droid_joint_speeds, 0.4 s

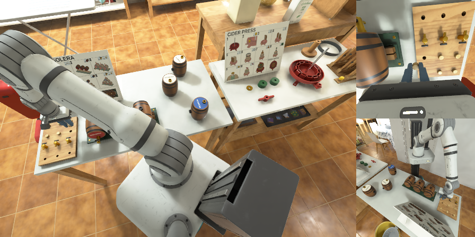R joints -11 54 90 1 36 50, 646 119 96, 1 1 -100, 63 78 1, 16. Torso joints 600. Base. Head -55 61. Camera -38 97 833, 28 -40 -87, -82 -57 0

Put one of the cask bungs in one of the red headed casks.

[0.20, -0.56, 0.65, -0.02, -0.07, -0.18, 1.00, 0.000, 0.000, 0.000, 0.000, 0.00, 0.00]
